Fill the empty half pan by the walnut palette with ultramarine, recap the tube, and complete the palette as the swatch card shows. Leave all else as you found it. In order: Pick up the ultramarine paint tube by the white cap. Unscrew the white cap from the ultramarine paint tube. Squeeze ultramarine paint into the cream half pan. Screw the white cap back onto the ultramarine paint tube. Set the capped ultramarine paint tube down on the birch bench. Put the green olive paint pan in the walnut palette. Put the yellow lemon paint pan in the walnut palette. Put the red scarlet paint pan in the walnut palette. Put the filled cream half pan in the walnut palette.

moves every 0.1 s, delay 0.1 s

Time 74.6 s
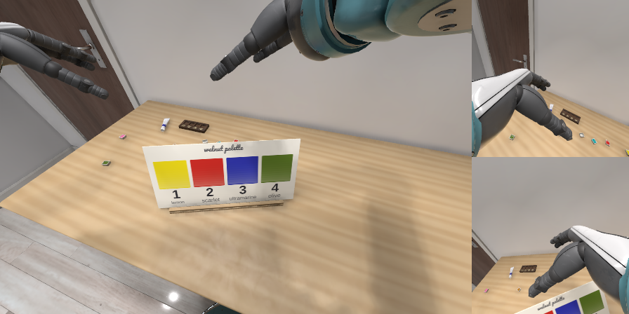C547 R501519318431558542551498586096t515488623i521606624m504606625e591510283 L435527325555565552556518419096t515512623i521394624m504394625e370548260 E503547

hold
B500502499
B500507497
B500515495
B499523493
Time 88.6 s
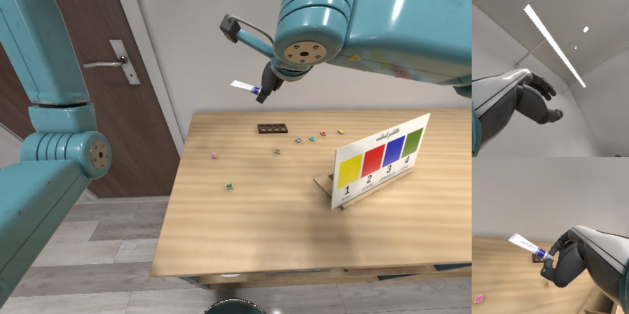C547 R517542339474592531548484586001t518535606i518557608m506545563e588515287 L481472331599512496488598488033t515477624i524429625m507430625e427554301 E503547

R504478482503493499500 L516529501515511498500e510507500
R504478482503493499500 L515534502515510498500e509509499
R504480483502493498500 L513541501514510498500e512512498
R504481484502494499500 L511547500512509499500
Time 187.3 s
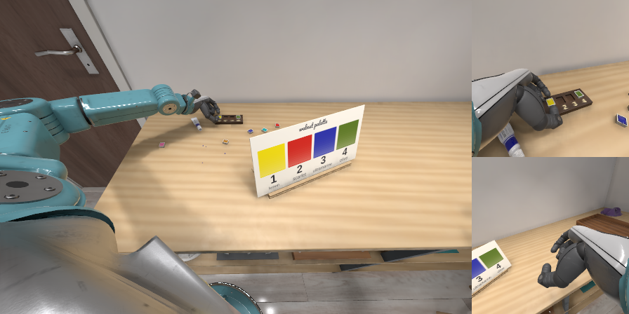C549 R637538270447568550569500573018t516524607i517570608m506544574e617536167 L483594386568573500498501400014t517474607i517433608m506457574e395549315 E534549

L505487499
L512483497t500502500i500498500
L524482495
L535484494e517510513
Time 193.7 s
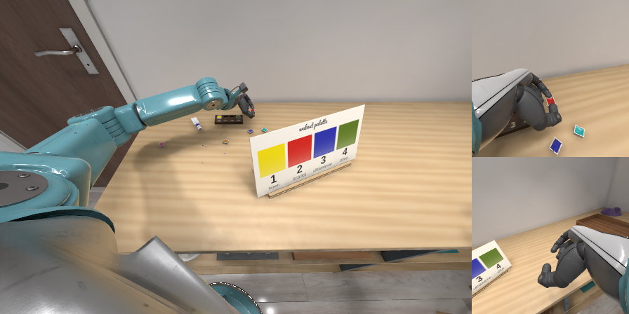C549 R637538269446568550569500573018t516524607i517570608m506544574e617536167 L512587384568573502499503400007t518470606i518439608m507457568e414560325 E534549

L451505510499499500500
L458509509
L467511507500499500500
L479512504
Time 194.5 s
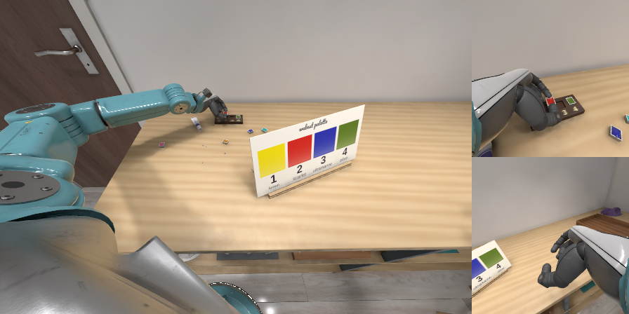C549 R637538269446568550569500573018t516524607i517570608m506544574e617536167 L491594388568573503501503400007t518470606i518439608m507457568e400554318 E534549

L500501500
hold
hold
hold
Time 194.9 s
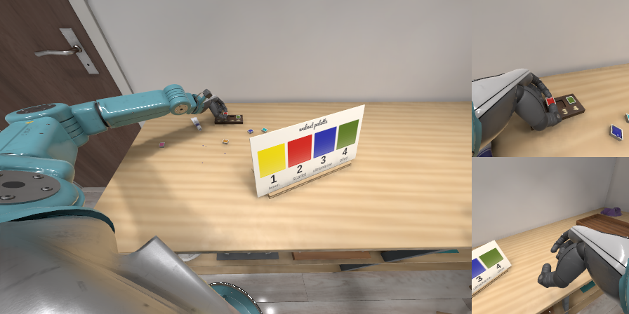C549 R637538269447568550569500573018t516524607i517570608m506544574e617536167 L491594388568573503501503400007t518470606i518439608m507457568e400554318 E534549

hold
Lt501499500i501503498
hold
L500500500499499502500
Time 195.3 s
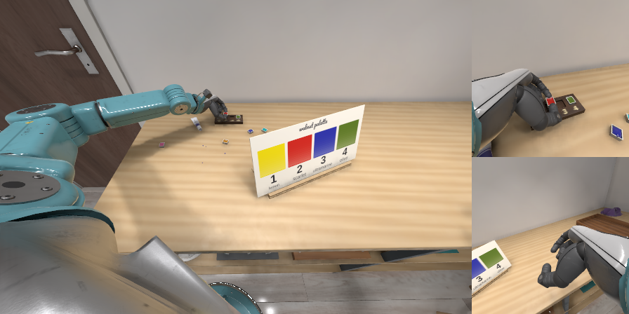C549 R637538269447568550569500573018t516524607i517570608m506544574e617536167 L491594388568573503501503400007t518470607i518439608m507457568e400554318 E534549

L500501500497499505500
L500502500494498509500
L499503500492497513500
L500503499493497512500
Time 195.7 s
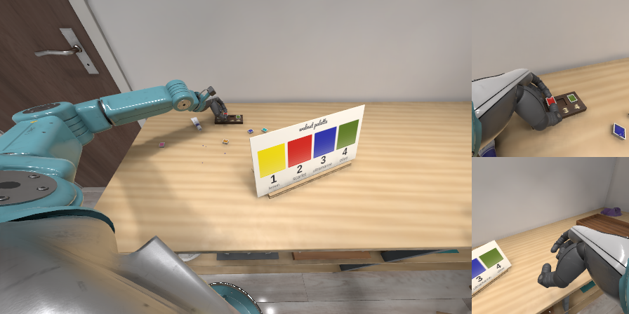C549 R637538269447568550569500573018t516524607i517570608m506544574e617536167 L491595388559581499504496400007t519470607i518439608m507457568e404555320 E534549

L500502499495498509500
L500502500e506497505
L501502501
L501502502
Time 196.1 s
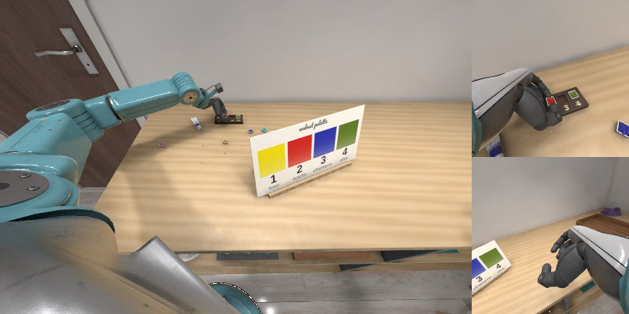C549 R637538269447568550569500573018t516524607i517570608m506544574e617536167 L490596388552585496506492401007t519470607i518439608m507457568e407554322 E534549

L501502502
L501502501
L501501501
L501501501
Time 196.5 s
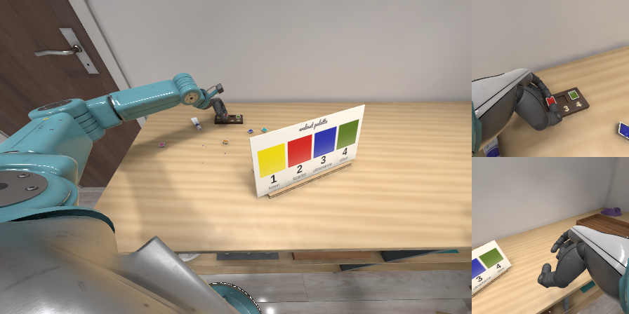C549 R637538269447568550569500573018t516524607i517570608m506544574e617536167 L491597388552585496506492401007t519470607i518439608m507457568e407555323 E534549

L501501501
L501502501501500497500
L500502501503500494500
L499502500505500491500
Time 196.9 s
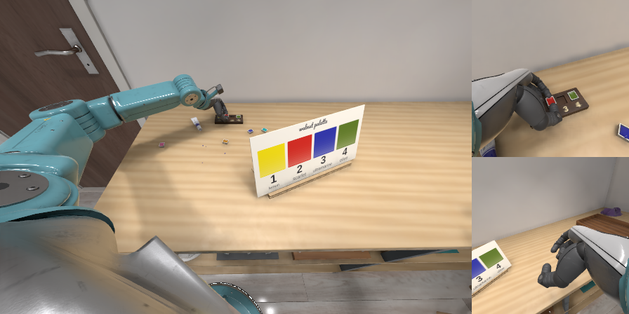C549 R637538269447568550569500573018t516524607i517570608m506544574e617536167 L491597389555584497506493400007t519470607i519440607m507457568e407555323 E534549

L498503499506500490500
L498503499506500490500
L498502499504500492500t499499499i500502500
L499502499502500495500i500501500
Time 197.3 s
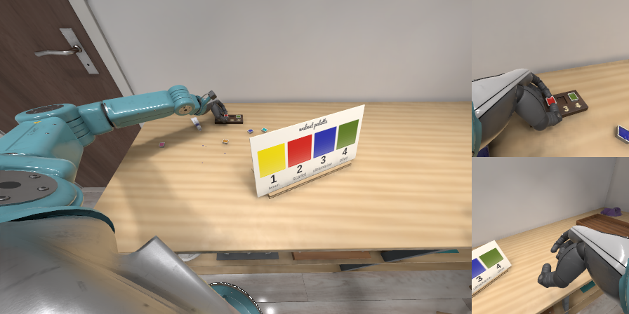C549 R637538269446568550569500573018t516524607i517570608m506544574e617536167 L491597389566575504505500400007t519470607i519439607m507457568e403555319 E534549

L500502499t500501500i500499500
Lt500502500
Lt500503501i500498500
Li500498500
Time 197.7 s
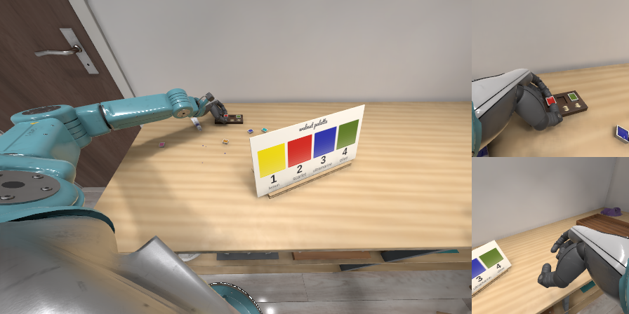C549 R637538269446568550569500573018t516524607i517570608m506544574e617536167 L491597389568573504505501400009t519471606i519438607m507457568e401555318 E534549

Lt499502501
Lt499502500i500498500
Lt499503500
L500500500
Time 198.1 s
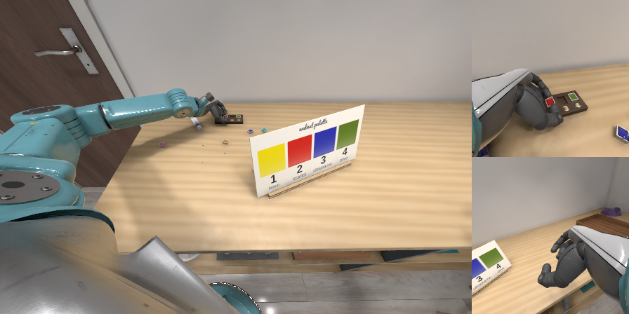C549 R637538269447568550569500573018t516524607i517570608m506544574e617536167 L491597389568573504505501400011t519472606i519436607m507457568e401555318 E534549

L500498500i499499500
L500496499t498502501
L499494498t499502500i500497500m500500501
L498492495t499500500i499497500m500500503
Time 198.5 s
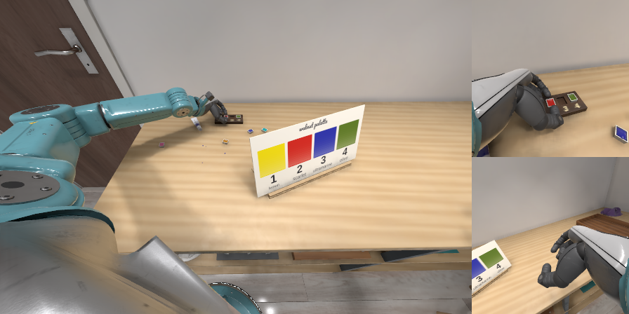C549 R636538269446568550569500573018t516524607i517570608m506544574e617536167 L491596388568573504505501400015t518475607i518435607m507457569e401555318 E534549

L497492493m500500504
L498495494t500499500m500500504
hold
Lm500500502
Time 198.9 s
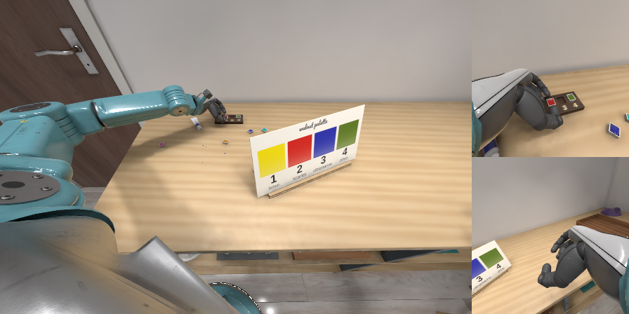C549 R637538269447568550569500573018t516524607i517570608m506544574e617536167 L490594386568573504505501400015t518474607i517432607m506457573e399553317 E534549

hold
hold
hold
hold
